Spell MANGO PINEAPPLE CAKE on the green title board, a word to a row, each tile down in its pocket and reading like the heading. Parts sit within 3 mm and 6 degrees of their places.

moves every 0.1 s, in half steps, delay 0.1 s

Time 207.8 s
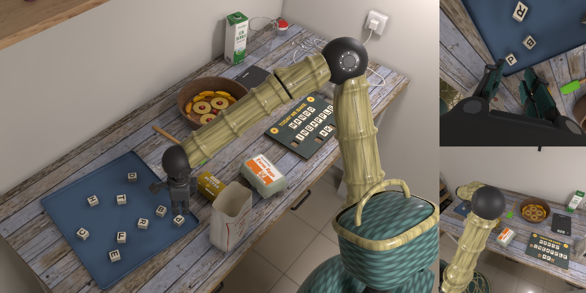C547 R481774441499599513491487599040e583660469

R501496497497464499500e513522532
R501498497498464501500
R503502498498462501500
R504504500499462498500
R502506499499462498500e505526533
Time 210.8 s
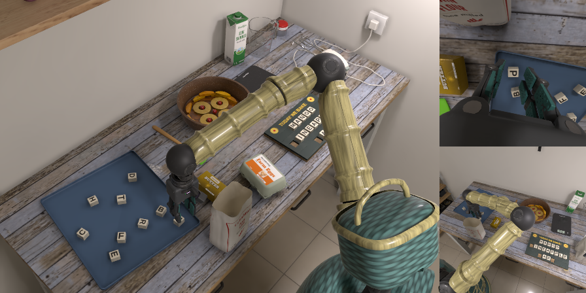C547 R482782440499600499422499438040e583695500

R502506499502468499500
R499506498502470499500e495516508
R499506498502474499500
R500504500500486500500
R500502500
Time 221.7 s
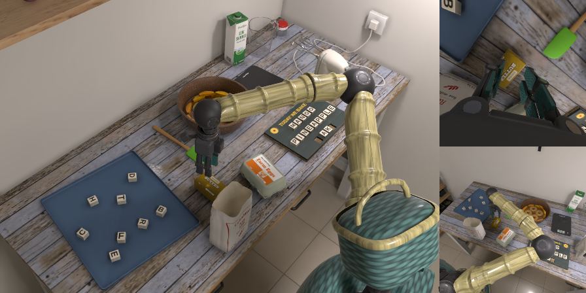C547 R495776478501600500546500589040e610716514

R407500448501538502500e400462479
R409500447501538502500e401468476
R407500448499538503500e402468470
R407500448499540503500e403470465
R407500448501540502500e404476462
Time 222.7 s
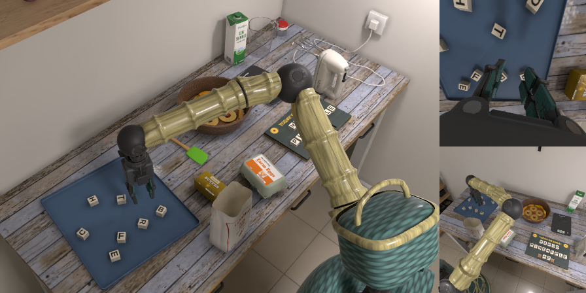C547 R445776449501600500594499535040e555700493

R407500448499540503500e414492441
R408500450499538503500e418496439
R408500450501538502500e417500434
R408504450501538502500e418504432
R408508450501540502500e421508429
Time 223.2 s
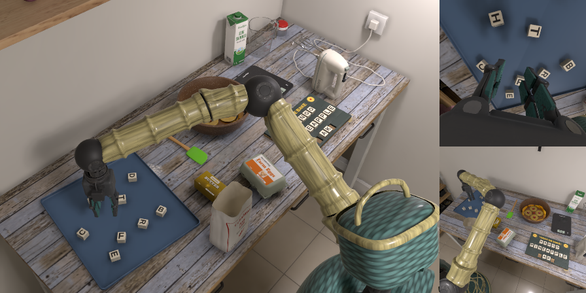C547 R420777435501600500600499499040e532699475

R416516454501540502500e426516433
R427526461501538502500e436520441
R448534474499538503500e457516459
R471536488499538503500e475512476
R489528498501538502500e490504488
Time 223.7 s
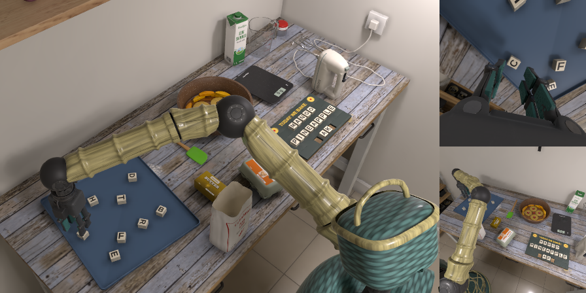C547 R404784426501600500593499462040e516704461

R497518499501536502500e497498495
R500510500501522502500
hold
hold
hold
R500500500
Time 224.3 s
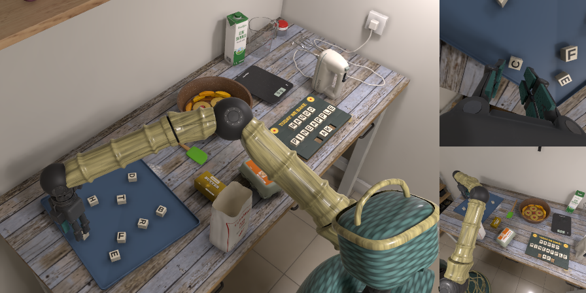C547 R403787426500600500585500447040e516704460

hold
hold
R501500502
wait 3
R502512499
R503526498
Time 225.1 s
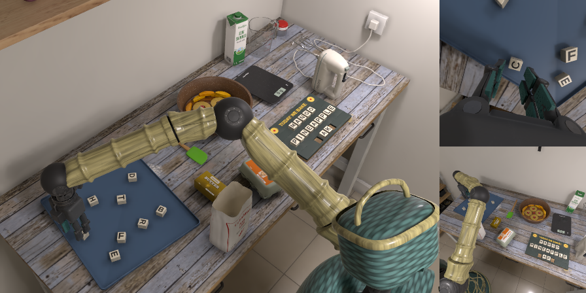C547 R403787426500600500585500447040e516704460

R502532499
R499528498
R500522500
R500516500
R500510500
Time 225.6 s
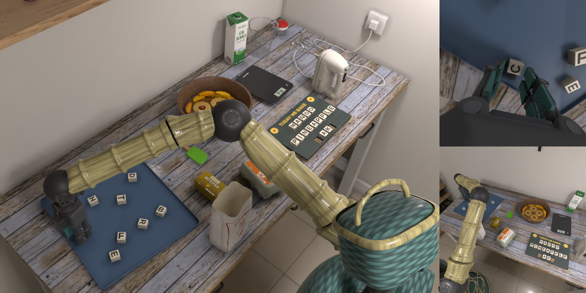C547 R404794426500600500585500447040e515706460

R502506499
hold
R500500500
R499500498500500500460e500508504
hold
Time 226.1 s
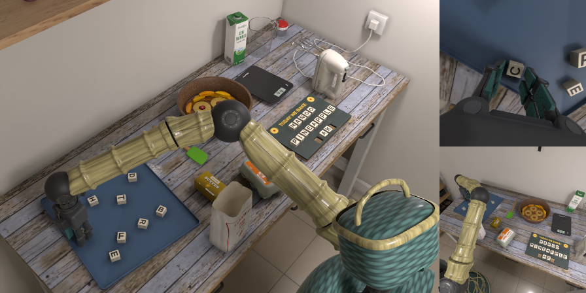C547 R404796426500600500585500447040e515707461

R500500500
hold
hold
hold
R502476499
R503450501
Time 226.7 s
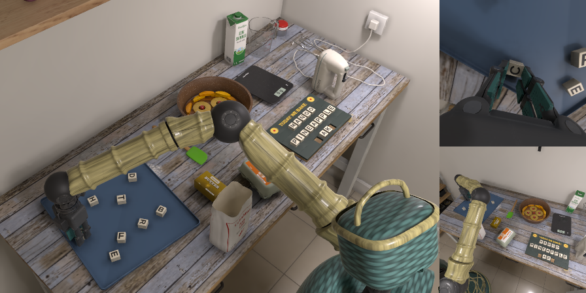C547 R404795426500600500585500448027e515706461

R517430508e526466507
R536426519e543460522
R561436535499502498500e561456539
R579450542e575456549
R589466545500502500500e584462556
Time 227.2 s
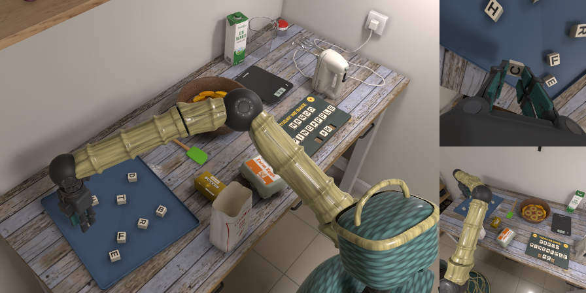C547 R414778431500600500585500447027e529695468

R593478547e586470556
R595488551499502498500e586478556
R596492552498504497500e587482553
R595496551e587486551
R595498551501502497500e589492550
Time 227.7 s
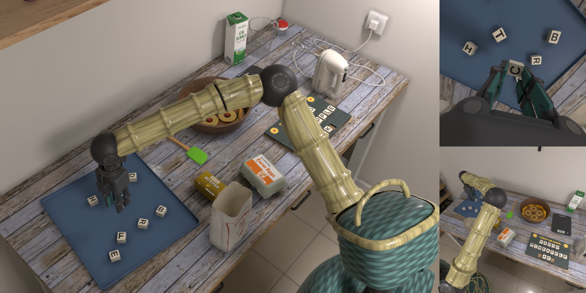C547 R439774444499600500583500445027e553689483

R595500551502502499500e593496547
R595500551e593498545
R595500551499502498500e594502542
R595500551501504497500e596506538
R595500551501504497500e598512537
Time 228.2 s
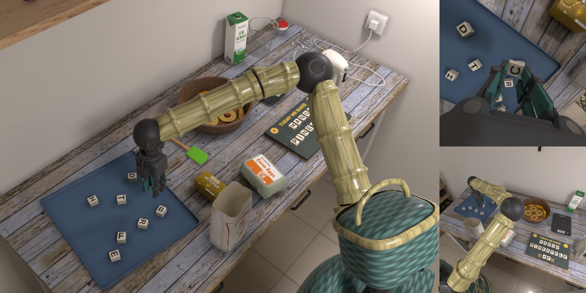C547 R465773458499600500582501443027e580689495

R595500551e598516534
R595500551499502498500e602520532
R595500551e604524528
R595500551501502497500e606530527
R595500551501504497500e606536524
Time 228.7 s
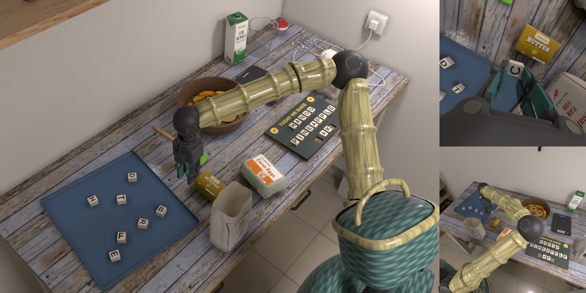C547 R491773472499600499581500442027e608695504

R595500551e606542520
R596502550501502497500e606548517
R595500551e604556514
R595500551502502499500e602564510
R595500551502504499500e601574509
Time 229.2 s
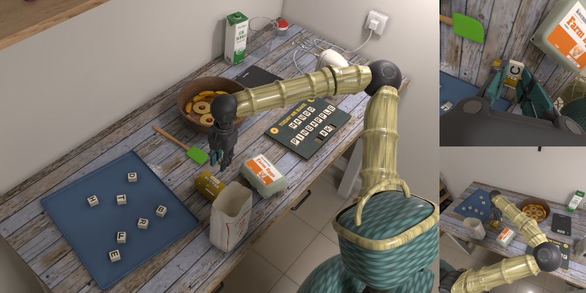C547 R517773486499600499580500440027e638710508

R595500551e596582505
R595500551501502497500e594592501
R595502551e585606500
R594500549501502497500e574616497
R594502549e568630494
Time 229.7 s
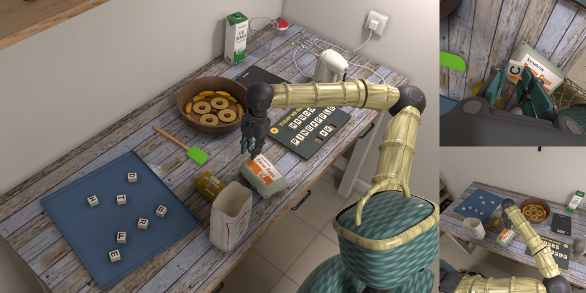C547 R543773499499600500579501438027e664739509

R595500551501504497500e556630490
R591502548e547614484
R565500534
R535500518
R519498511e511510495
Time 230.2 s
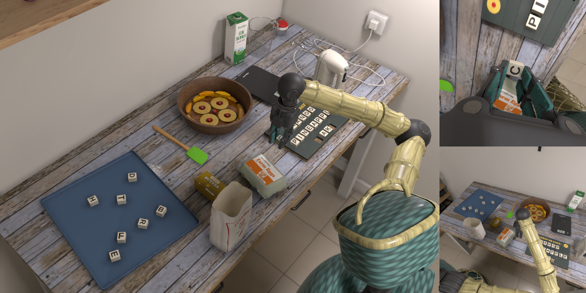C547 R564774511499600499577501437027e675765505

R517498508e510508493
R519498507501502497500e510516493
R519498507e510518493
R520498509e512518492
R522502512e520512490
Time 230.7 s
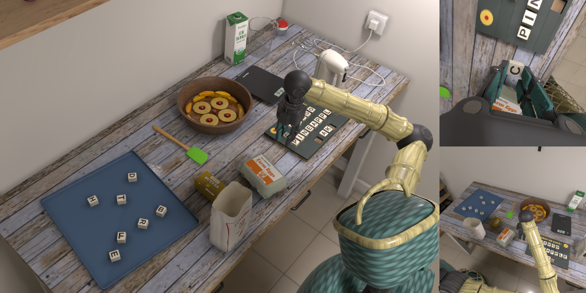C547 R569773513500600500577500436027e678768504

R521502515e521502489
R522500512e523498488
R524498511e520498487
R525498510e522500486
R526498511e524504485
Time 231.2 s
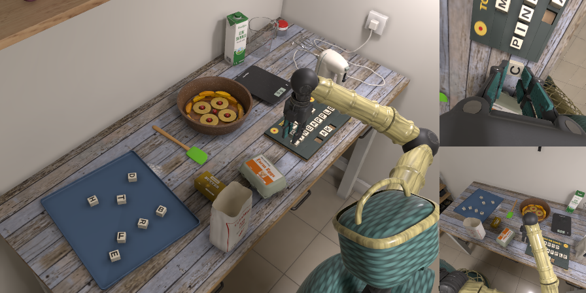C547 R576774517500600499577500436027e683768500

R528500513500502500500e525502484
R529500515e527500483
R532500517e524500482
R553504527502502499500e538504471
R575510539e551508457
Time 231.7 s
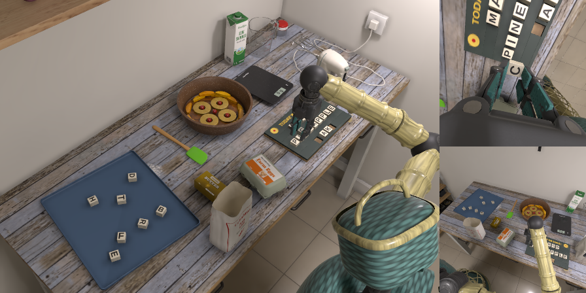C547 R585774522500600499576500435027e691769494

R581522541e553520454
R572532537500502500500e552520455
R550542525e540510462
R526540511502502499500e531496470
R508528502e519484481
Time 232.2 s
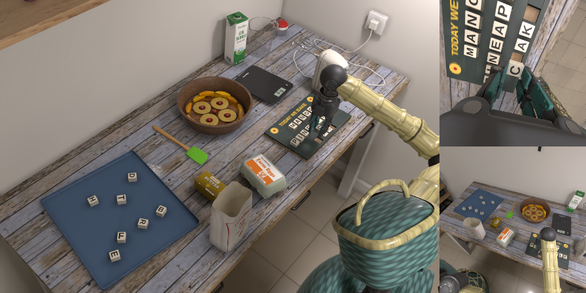C547 R603782532500600499575500434027e703771483

R501520497e513488487
R496506493e507488493
R496502493e507488493
hold
hold
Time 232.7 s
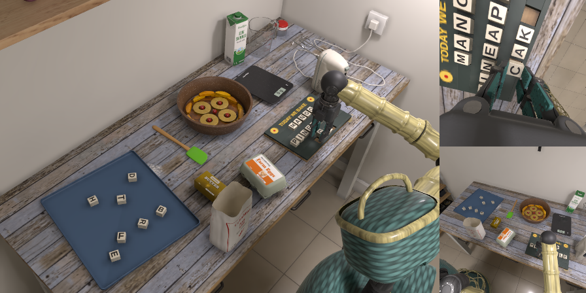C547 R604787532500600500575500434027e705768482

hold
hold
hold
R500502500
hold
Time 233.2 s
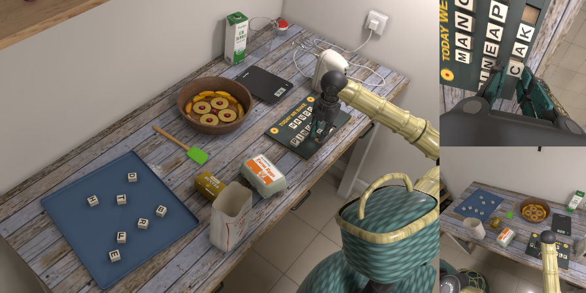C547 R603786531500600500575500434027e705768482

R501504502
hold
hold
hold
hold
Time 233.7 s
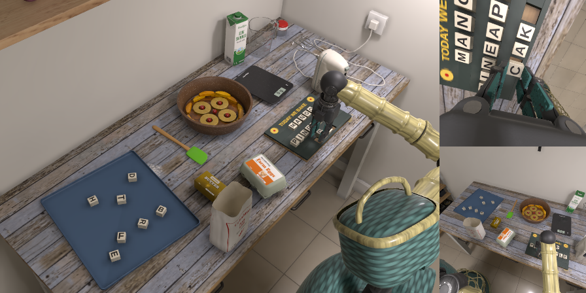C547 R603787531500600500575500434027e705768481

hold
hold
hold
hold
R498504494500502500500
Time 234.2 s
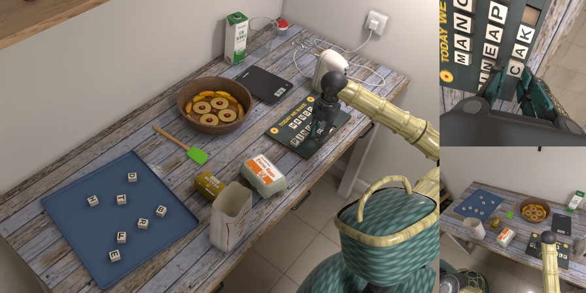C547 R604787532500600500575500434027e705768481

R498512494500504500500
R500516496
R498516497
R498516497
R499516498
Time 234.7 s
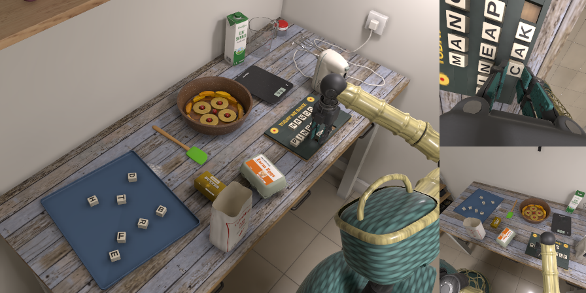C547 R603791531500600500574500432027e706768480

R499514498
R499512498
R500508500
R500504500
R500502500
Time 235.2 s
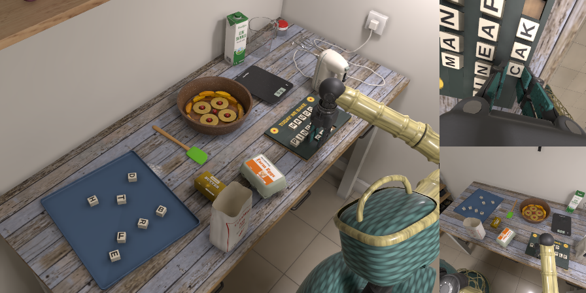C547 R603794531500600500574500432027e707769480

hold
hold
R500502500500500500510
R500502500500500500509
hold
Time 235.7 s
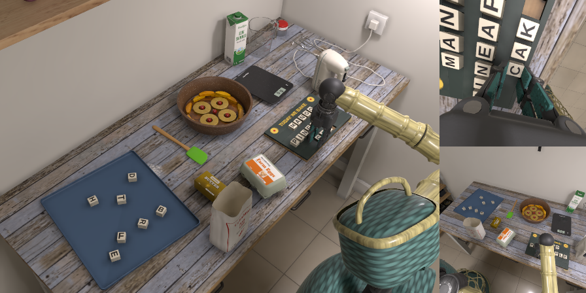C547 R603795531500600500574500432036e707769479

hold
R499486498500500500504
R498464497
R484444489500498500500
R458434479500494500500
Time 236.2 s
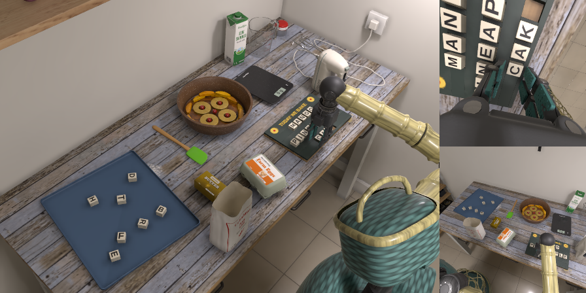C547 R603790531500600500574500432040e705768482

R433440470502490499500
R415456460502488499500
R404468450500484500500
R400480448499484498500
R400490448499484498500
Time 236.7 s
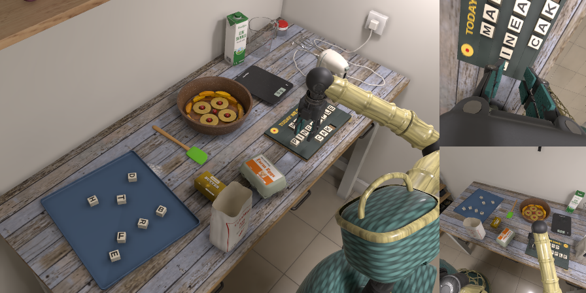C547 R583777522500600500581500441040e689762497

R400496448500484500500
R401498447498484501500
R404502448498484501500
R407504448499484503500
R408504450499484503500
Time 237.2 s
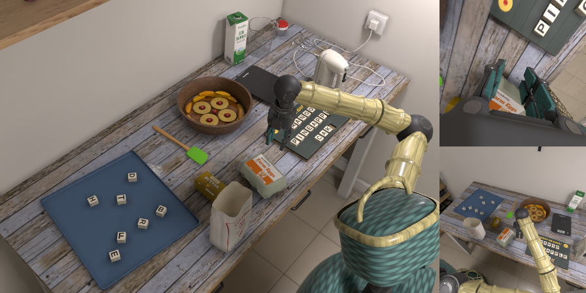C547 R556776507501600501589499454040e667755509

R410502449498484501500
R407500444498482501500e406482535
R405498438499482503500
R407500436499484503500
R409498440500484500500
